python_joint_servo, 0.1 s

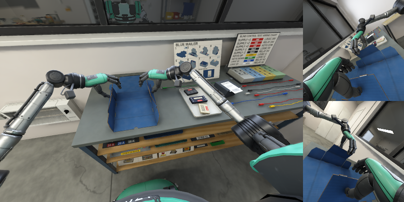R joints 43 38 -31 94 89 -58 -41, 553 -88 147, 18 39 -90, 38 81 43, 59, tips 16 11 124, 21 85 126, 4 85 125, -12 86 122, -28 88 110. L joints 43 36 -30 92 91 -61 -45, 555 94 149, 17 -40 -90, -35 83 -44, 59, tips 16 -11 124, 21 -85 126, 4 -85 125, -12 -86 122, -27 -88 110. Torso joints 290. Base. Head -12 41. Camera 116 -17 497, 68 -15 -72, -20 -98 2
right.servo_j([0.753, 0.657, -0.548, 1.638, 1.554, -1.014, -0.717])
right.gripper.move(0.059)
right.move_thumb(0.016, 0.011, 0.124)
right.move_index(0.021, 0.085, 0.126)
right.move_middle(0.004, 0.085, 0.125)
right.move_ring(-0.012, 0.086, 0.122)
right.move_little(-0.028, 0.088, 0.110)
left.servo_j([0.758, 0.637, -0.518, 1.599, 1.587, -1.068, -0.787])
left.gripper.move(0.059)
left.move_thumb(0.016, -0.011, 0.124)
left.move_index(0.021, -0.085, 0.126)
left.move_middle(0.004, -0.085, 0.125)
left.move_ring(-0.012, -0.086, 0.122)
left.move_little(-0.027, -0.088, 0.110)
torso.move(0.290)
base.move(0.000, 0.000, 0.000)
head.move(-0.201, 0.720)

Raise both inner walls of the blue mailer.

right.servo_j([0.753, 0.646, -0.552, 1.641, 1.547, -1.004, -0.712])
right.gripper.move(0.060)
right.move_thumb(0.016, 0.010, 0.124)
right.move_ring(-0.012, 0.085, 0.122)
right.move_little(-0.028, 0.087, 0.110)
left.servo_j([0.756, 0.627, -0.521, 1.604, 1.580, -1.055, -0.780])
left.gripper.move(0.060)
left.move_thumb(0.015, -0.010, 0.124)
left.move_index(0.021, -0.086, 0.126)
left.move_middle(0.004, -0.085, 0.126)
left.move_little(-0.027, -0.087, 0.110)
